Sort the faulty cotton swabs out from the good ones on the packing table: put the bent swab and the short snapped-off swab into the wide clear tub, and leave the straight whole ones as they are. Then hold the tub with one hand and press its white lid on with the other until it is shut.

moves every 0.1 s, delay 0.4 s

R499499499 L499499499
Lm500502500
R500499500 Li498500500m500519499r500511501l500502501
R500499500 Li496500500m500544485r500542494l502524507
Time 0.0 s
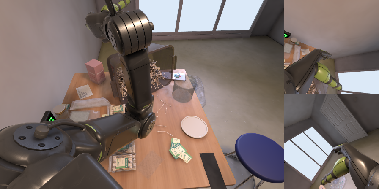C544 R612556298474507596595487527096t515488623i521606624m504606625r487607622l472604602e585622208 L478532371516496599591462484096t515512623i521394624m504394625r487393622l472396602e498601323

Li495500500m501554462r502563467l506554496
Lm502539457r503549448l507560468
Li498500500m502516471r502521458l504536455
Ll501510466
Lm500501494l500500487
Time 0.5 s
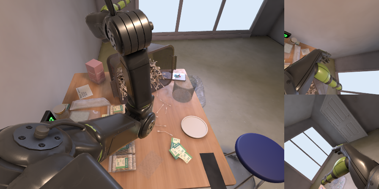C544 R612556298474507596595487527096t515488623i521606624m504606625r487607622l472604602e585622209 L478532371516496599591462484085t515512623i518395624m504430616r487425619l473413608e498601323

Lm500500495r500500498
Lr500500498l501500498
L497498500502498500500r500500498
L493497499504496501500r500500498
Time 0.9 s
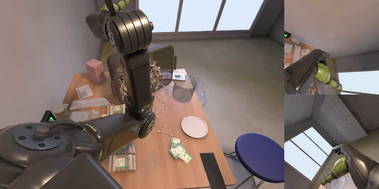C544 R612556298474507596595487527096t515488623i521606624m504606625r487607622l472604602e585622209 L478532371516496599591462484072t515512623i515395624m506456579r490461570l478462564e498601323

L489495498505494502500l500499499e494507498
L486493496508491503500r500499499e493510496
L483491494511489505500r500499499l500499499e489513494
L482488491514487507500e485516493
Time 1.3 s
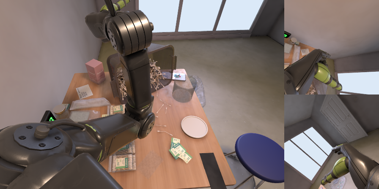C544 R612556298474507596595487527096t515488623i521606624m504606625r487607622l472604602e585622209 L477532371514494599591462485072t515512623i515394624m506456574r490461568l479462561e498601323

L483484488516486509500e482517492
L486481485518487512500e479518491
L490478481521488515500e476519489
L497476477523489518500e473520488
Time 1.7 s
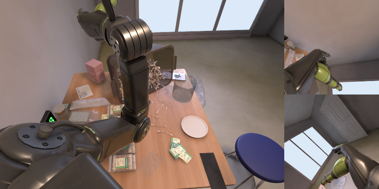C544 R612556298474507596595487527096t515488623i521606624m504606625r487607622l472604602e585621209 L471528369501482598595469494072t515512623i515394624m506456574r490460567l479461560e494605321

L507475474523490522500e471520486
L519477472523493526500e469519484
L531481471523497530500e466518482
L544487472521501534500e463517481
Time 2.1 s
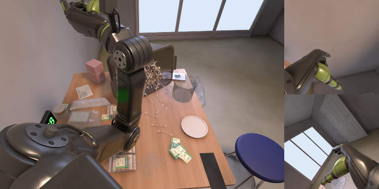C544 R612556298474507596595487527096t515488623i521606624m504606625r487607622l472604602e585622209 L465519362489454588599488506072t515512623i515394624m506456574r490460567l479461560e486612318

L554496475518504537500e462514481
L563509478515507540500e461511480
L568523482510509542500e460509479
L570537486505510544500e459506480
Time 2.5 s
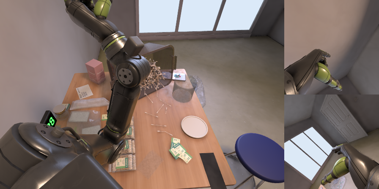C544 R612556298474507596595487527096t515488623i521606624m504606625r487607622l472604602e585622209 L475509349507427568596524516072t515512623i515394624m506456574r490460567l479461560e473620311

L568551490500511544500e459502480
L562565493495511544500e460500480
L552575495491510543500e462497481
L541582497488509542500e464495483
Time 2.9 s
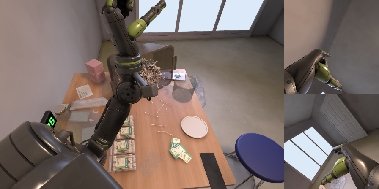C544 R612556298474507596595487527096t515488623i521606624m504606625r487607622l472604602e585622209 L504516340556434550569571515072t515512623i515394624m506456574r490460567l479461560e458626302

L528585498486506539500e466493484
L516586498484503537500e469492485
L505582497484501534500e472492486
L496577497484499531500e475490488
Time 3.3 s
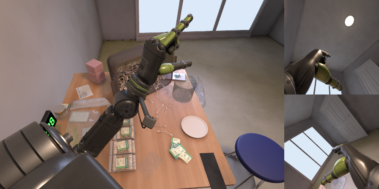C544 R612556298474507596595487527096t515488623i521606624m504606625r487607622l472604602e585622209 L531546337590486542515599501072t515512623i515394624m506456574r490460567l479461560e442626293

L490569497485498528500e478490489
L486559497487497525500e482491491
L483550496489496521500e485492493
L483540496491496517500e487494494
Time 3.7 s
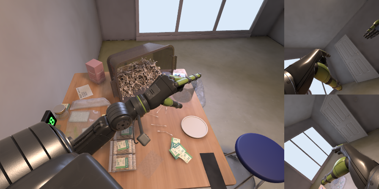C544 R612556298474507596595487527096t515488623i521606624m504606625r487607622l472604602e585621209 L536585335584542534464591479072t515512623i515394624m506456574r490460567l479461560e429623287

L486530497493496513500e491495496
L489521498495497510500
L493512499497498506500
L497504500
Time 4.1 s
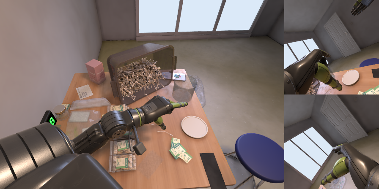C544 R612556298474507596595487527096t515488623i521606624m504606625r487607622l472604602e585622209 L529611333563573527438568461072t515512623i515394624m506456574r490460567l479461560e420619282

L500501500499500501500
hold
L501499500
Lt500497501i500503501
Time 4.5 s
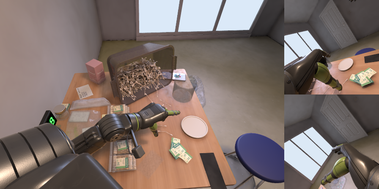C544 R612556298474507596595487527096t515488623i521606624m504606625r487607622l472604602e585622209 L525619332552582524432557455072t515512623i515394624m506456574r490460567l479461560e417618281

L501500500500499501500t500488502i500511502
L502502501499498502500t500489501i500511501
L504505502497497504500t500489499i500513496
L505508503495495507500t500492496i500511491
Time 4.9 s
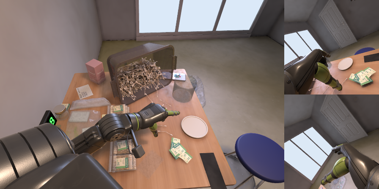C544 R612556298474507596595487527096t515488623i521606624m504606625r487607622l472604602e585622209 L525619332552582524431557454072t515512623i515394624m506456574r490460567l479461560e417618281

L507511503493493510500t500490490i501514483
L508513503492492512500t501488484i501511487
L508514504492491513500t501490486i501510492
L508515505492490513500t501488492i501509498
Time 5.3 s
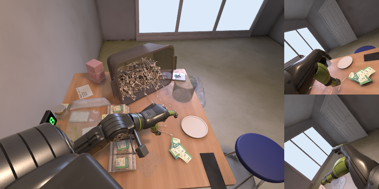C544 R612556298474507596595487527096t515488623i521606624m504606625r487607622l472604602e585622209 L525621333547585523430552450049t515498624i515411623m506456574r490460567l479461560e421620281

L509515505492490512500t500490497i500505499
L509515505491491512500t501489499i501505500
L507515504492492512500t500495500i500501500
L506516503493493511500t500498499i501507498m500500498r500500498l500500498
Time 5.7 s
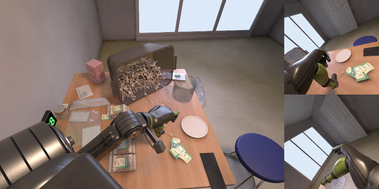C544 R612556298474507596595487527096t515488623i521606624m504606625r487607622l472604602e585622209 L528626334532593518430536439029t517485609i516425608m506456574r490460567l479461560e434626284

L504518502495495508500t500501500i500503500m499500500r500500499l501500500
L503519502496497506500t500499500m500500501
L501518501497499504500t501496499i501504499m500500501l501500500
L501516501498500502500t500499500i500500501l500500501
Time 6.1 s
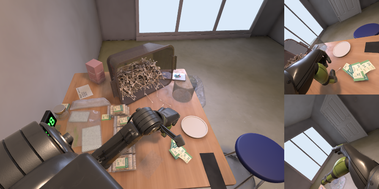C544 R612556298474507596595487527096t515488623i521606624m504606625r487607622l472604602e585622209 L530633335513599509434515427013t517473606i517432607m506456574r490460567l479461560e449629288

L500512500499500501500i500499501l499500500
L500507500t500501501
L500503500
Ll501500500
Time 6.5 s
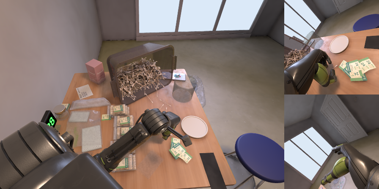C544 R612556298474507596595487527096t515488623i521606624m504606625r487607622l472604602e585622209 L532641336503600503437504423010t517471606i518436607m506457574r490460566l479461559e454630288

hold
hold
hold
hold
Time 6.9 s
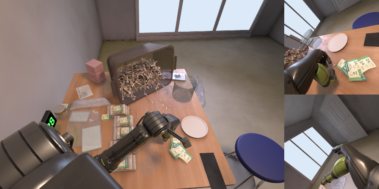C544 R612556298474507596595487527096t515488623i521606624m504606625r487607622l472604602e585622209 L532645336502600502437503423010t517471607i518435608m506457574r490460566l478461559e453630287

hold
L499499500
hold
L500499500
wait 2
L501501501499500500500
L502503501
L502504502500499501500
L502504502
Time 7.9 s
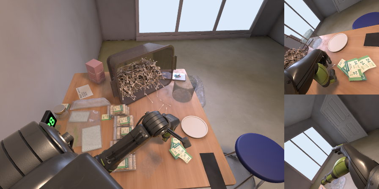C544 R612556298474507596595487527096t515488623i521606624m504606625r487607622l472604602e585622209 L532645336502600502437503423010t517471607i518435608m506457574r490460566l479461559e453630287

L502504502500499500500
L502504502
L502504502
L502504502
